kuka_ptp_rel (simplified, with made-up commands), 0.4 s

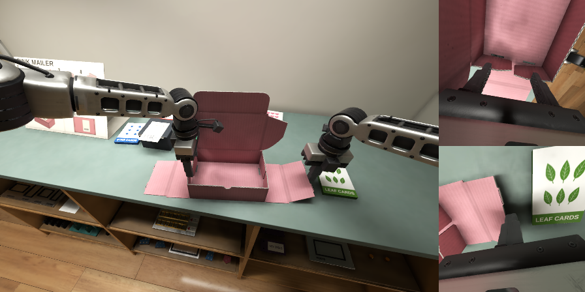R joints 75 50 -91 88 82 -76 39, 478 -268 845, 0 4 -100, 0 -100 -4, 0. L joints 94 26 -112 87 94 -69 -31, 483 113 879, 1 0 -100, -100 0 -1, 74. Torso joints 421. Base. Head 3 43. Camera 120 4 1299, 73 4 -69, 6 -100 0

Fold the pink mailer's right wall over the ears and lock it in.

R: PTP_REL {A1 -4.85, A2 2.51, A3 5.92, A4 -2.10, A5 11.77, A6 6.19, A7 -9.04}
L: PTP_REL {A1 -0.01, A2 -0.09, A3 0.01, A4 -0.11, A5 0.04, A6 -0.05, A7 -0.03}
L: GRIP(75.6)
